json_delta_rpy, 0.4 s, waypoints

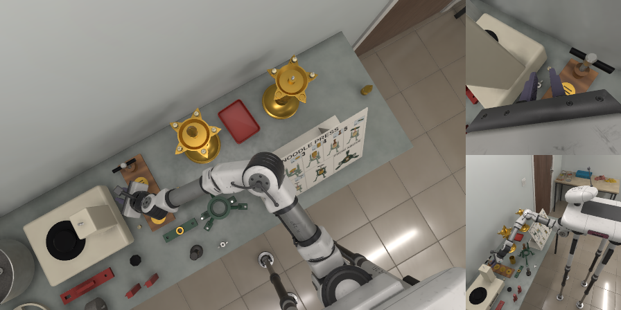R 767 460 920, 48 54 -69, 73 -69 -3, 25. Base. Camera 590 114 2056, 9 -5 -99, -50 -87 0

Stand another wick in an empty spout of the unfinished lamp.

{"arm": {"position": {"x": 37.4, "y": 24.1, "z": -87.8}, "rotation": {"roll": 0.1, "pitch": 0.0, "yaw": -0.5}}, "base": {"forward": 0.0, "left": -0.1, "turn_left": 0.0}}
